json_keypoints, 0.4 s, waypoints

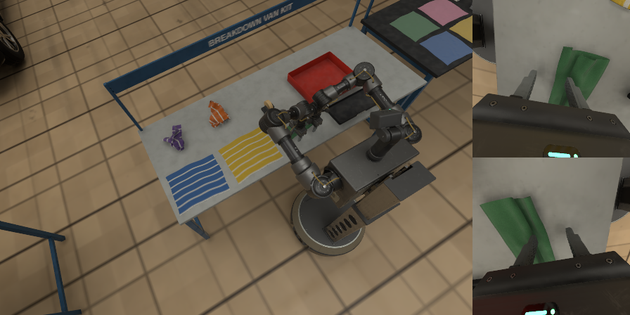R 473 -49 29, 0 0 -100, -100 -5 0, 56. L 464 71 31, 0 0 -100, 100 6 0, 56. Base. Camera -134 696 1407, 43 -15 -89, -48 -87 -9
{"right": {"points": [473.8, -49.6, 149.0, 511.2, -47.2, 28.8, 435.3, -50.9, 29.1]}, "left": {"points": [464.0, 71.5, 151.4, 501.6, 73.8, 31.3, 425.6, 69.0, 31.5]}, "base": [0.0, 0.0, 0.000]}

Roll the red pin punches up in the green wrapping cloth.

{"right": {"points": [472.9, -49.1, 139.6, 509.9, -47.1, 19.4, 433.9, -50.5, 19.9]}, "left": {"points": [462.2, 71.0, 142.1, 499.8, 73.3, 22.0, 423.8, 68.5, 22.3]}}
